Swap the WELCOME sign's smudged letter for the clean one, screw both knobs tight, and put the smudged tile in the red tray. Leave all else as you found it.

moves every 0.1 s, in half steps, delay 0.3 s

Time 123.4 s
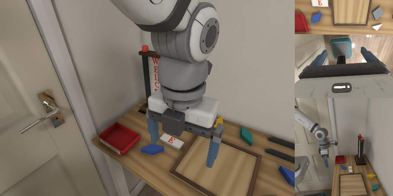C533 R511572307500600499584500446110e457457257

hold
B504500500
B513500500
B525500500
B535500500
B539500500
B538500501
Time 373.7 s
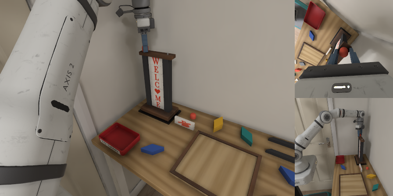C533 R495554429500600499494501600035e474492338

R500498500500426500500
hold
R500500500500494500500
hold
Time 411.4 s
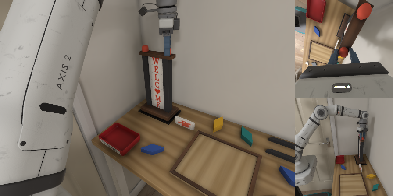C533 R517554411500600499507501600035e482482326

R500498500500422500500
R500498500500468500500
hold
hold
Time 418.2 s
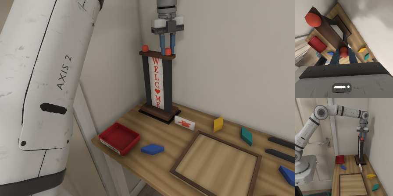C533 R517554411500600499596500529027e482482326

R500500500502610499500
R500500500499610498500
R500500500500610500500
R498500501500610500500
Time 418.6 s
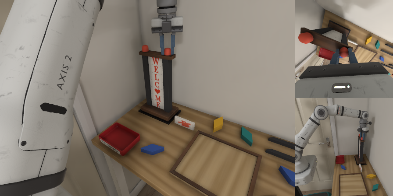C533 R517554411500600499596500473027e482482326

R498500501500610500500
R498500501500610500500
R498500501500610500500
R498500501500612500500
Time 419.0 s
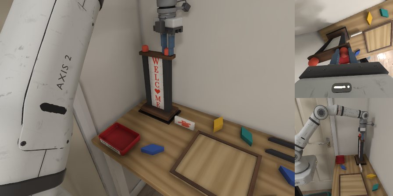C533 R517554411500600499558499419027e482482326

R498500501500612500500
R498500501500612500500
R501500502500610500500
R500500500500604500500
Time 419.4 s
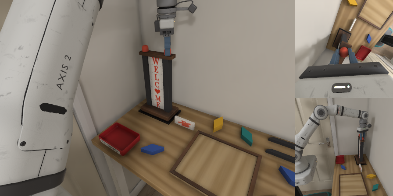C533 R517554411500600499476499403027e482482326

R500500500500594500500
R500500500500576500500
R500500500500554500500
R500500500500528500500
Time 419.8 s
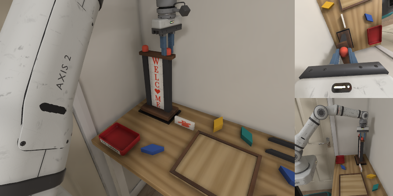C533 R517554411500600499422500437027e482482326

R500500500500510500500
hold
hold
R499500498500500500516
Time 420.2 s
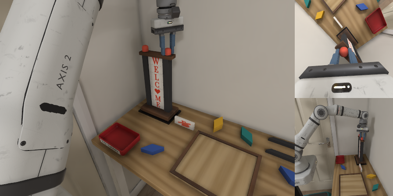C533 R517554411500600500404500472027e482482326

hold
hold
hold
hold
hold
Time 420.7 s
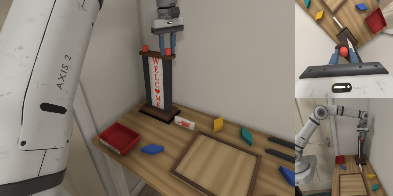C533 R517554411500600499404500473032e482482326

R500492500
R500478500
R503462497
R506450493
R520460481501496502484
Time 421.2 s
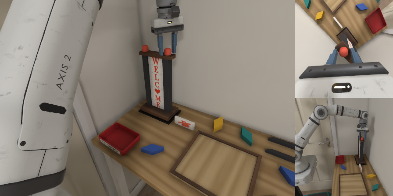C533 R517554411500600499404500472042e482482326

R541488462502492504500
R558524446503488503500
R564552439506484504500
R557576440507480506500
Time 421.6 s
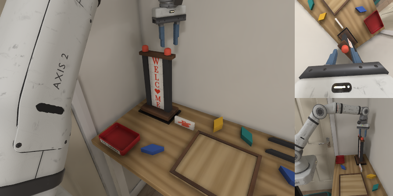C533 R519546409500600500404500471042e482481324

R550592447507476508500
R536604457509472507500
R521612468510470509500
R507616475512468508500
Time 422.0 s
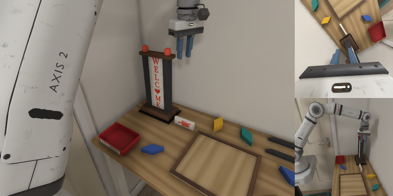C533 R532557397495600504409497459026e487477317

R498618486514468507500
R490618491514468507500
R485618495514470507500
R484614498513474505500
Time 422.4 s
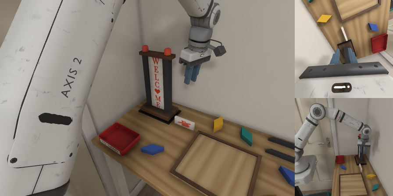C533 R535580391488599509420496440026e494480317

R487608501510478504500
R491586499507484501500
R496560500504492500500
R497530499
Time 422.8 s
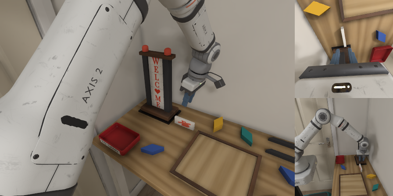C533 R533601390481597514432498427026e500488322

R499512498
R500502500
hold
hold
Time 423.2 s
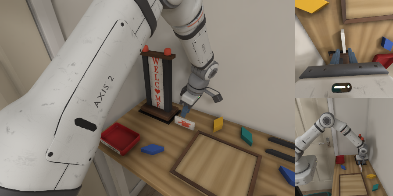C533 R532615390479596516438500422026e504494326

hold
R500510500
R500522500
R500542500
R500552500
R499548498
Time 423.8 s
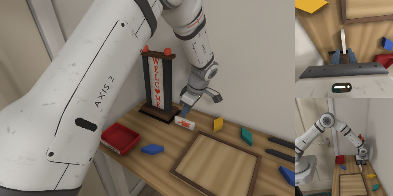C533 R532616390479596517438500422026e504495326

R500534500
R500516500
hold
hold
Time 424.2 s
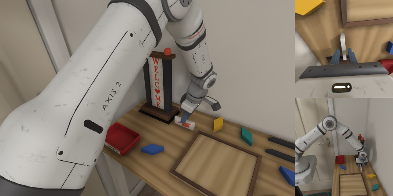C533 R532625390479596516438499422026e506500329

R500498500500500500474
hold
R500500500
hold
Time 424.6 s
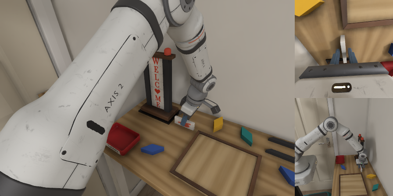C533 R532627390479596516438500422026e507501330

hold
hold
hold
hold
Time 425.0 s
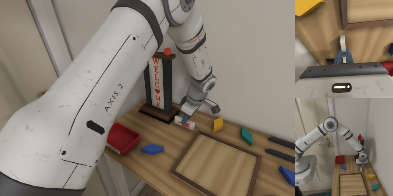C533 R532627390479596516438500422011e507501330

R499488498
R499472498
R500450500
R496438500
R476436495
R450444488
R421456482
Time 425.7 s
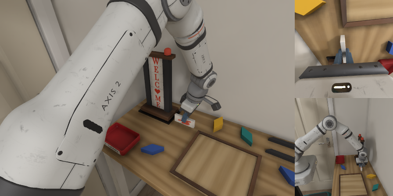C533 R532622390479596516438500422011e506498328

R402466477
R392478473
R390484474
R388488475
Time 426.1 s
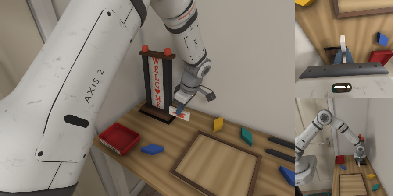C533 R523611388479596517437500422011e498488324

R388488475
R387490473
R389490472
R390492474
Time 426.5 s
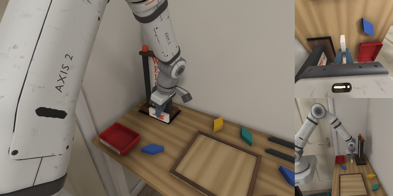C533 R501607382479596517437500422011e486478320

R391496476
R402502477
R423510480
R454516489
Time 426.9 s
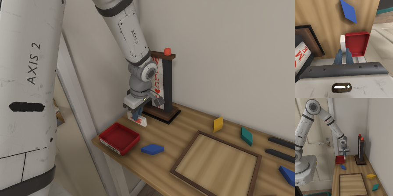C533 R478605376479596516438500422011e474472316

R481518495
R496514500
hold
hold
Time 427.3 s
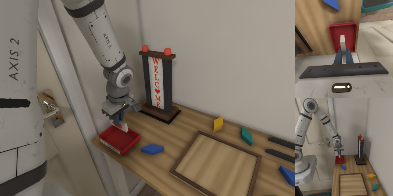C533 R462607372479596517438500422011e466470315

hold
R502514499
R504530500
R504554500
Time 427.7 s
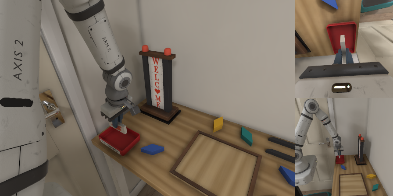C533 R462609372479596516438500422011e466471317

R503568501500502500500
R502564499
R502548499
R500532500
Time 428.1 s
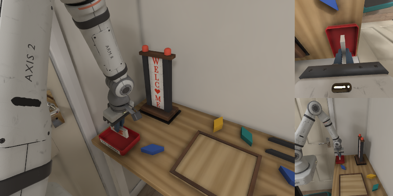C533 R462616372479596516438499422011e467475321

R500522500
R500512500
hold
R500506500
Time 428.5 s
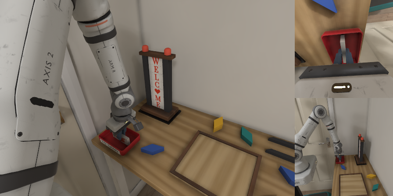C533 R462626372479596516437499422011e469482330

hold
R500506500500500500515
hold
hold
hold
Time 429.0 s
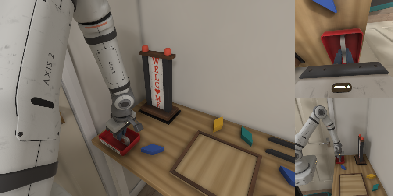C533 R462626372479596517437500422011e469482330

R500496500
R500486500
R500472500
R498452496
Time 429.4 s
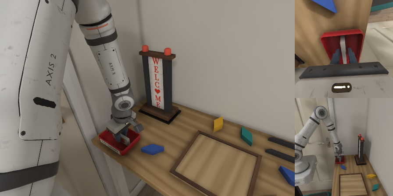C533 R462627372479596517437500422026e469483331

R498438490500500500540
R496422476500500500540
R494414459500500500540
R493414451500500500540
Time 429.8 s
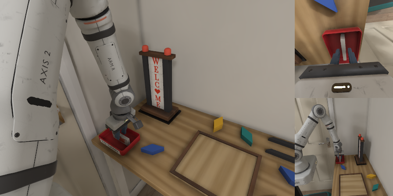C533 R462623372479596517437500422026e468479327

R491422452498500501535
R495444466
R497466477
R498486490
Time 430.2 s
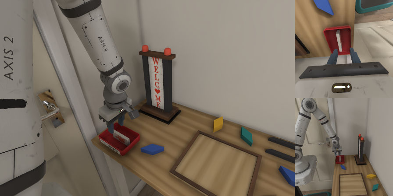C533 R461605365479596517437500422044e465467310

R498494496
hold
hold
hold
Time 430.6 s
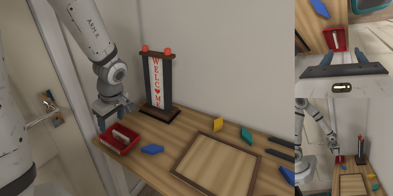C533 R461597360479596516437500423070e463462300

hold
hold
hold
hold
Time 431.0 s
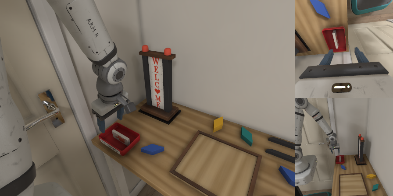C533 R461597359479596516437499422070e463462300

hold
hold
hold
hold
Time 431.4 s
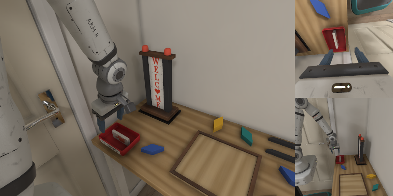C533 R461597359479596516437499422070e463462300

done
